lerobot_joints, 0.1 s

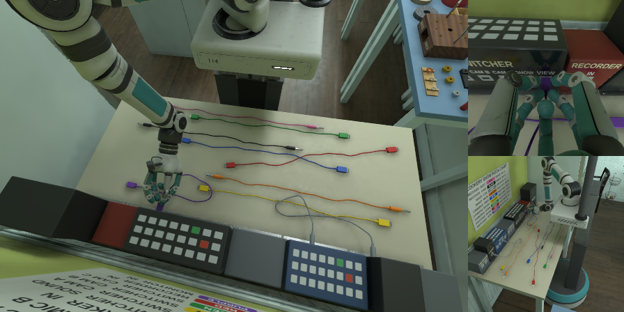R joints 40 66 127 -35 -73 133, 503 -185 70, 89 -2 -46, -37 -61 -70, 24, tips 0 -28 146, 27 -9 147, 7 7 146, 12 -17 93, -9 -4 147. Torso joints 856. Base. Camera 598 126 735, -39 -15 -91, -21 97 -7
{"j1.pos": 39.5, "j2.pos": 66.3, "j3.pos": 126.9, "j4.pos": -35.2, "j5.pos": -73.2, "j6.pos": 133.4, "grip.pos": 15, "thumb_x.pos": 0.0, "thumb_y.pos": -28.1, "thumb_z.pos": 146.4, "index_x.pos": 27.3, "index_y.pos": -9.2, "index_z.pos": 146.7, "middle_x.pos": 7.5, "middle_y.pos": 7.2, "middle_z.pos": 146.0, "ring_x.pos": 12.1, "ring_y.pos": -17.0, "ring_z.pos": 93.2, "little_x.pos": -9.2, "little_y.pos": -4.5, "little_z.pos": 147.0, "t1.pos": 856.1, "forward.pos": 0.0, "left.pos": 0.0, "turn_left.pos": 0.0}

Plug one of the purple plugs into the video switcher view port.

{"j1.pos": 38.6, "j2.pos": 63.4, "j3.pos": 130.2, "j4.pos": -31.4, "j5.pos": -73.2, "j6.pos": 134.1, "grip.pos": 16, "thumb_x.pos": 0.0, "thumb_y.pos": -28.0, "thumb_z.pos": 146.8, "index_x.pos": 27.4, "index_y.pos": -9.1, "index_z.pos": 145.9, "middle_x.pos": 6.6, "middle_y.pos": 10.5, "middle_z.pos": 146.3, "ring_x.pos": 12.1, "ring_y.pos": -17.0, "ring_z.pos": 93.0, "little_x.pos": -12.0, "little_y.pos": -3.2, "little_z.pos": 146.3, "t1.pos": 856.1, "forward.pos": 0.1, "left.pos": 0.0, "turn_left.pos": 0.0}
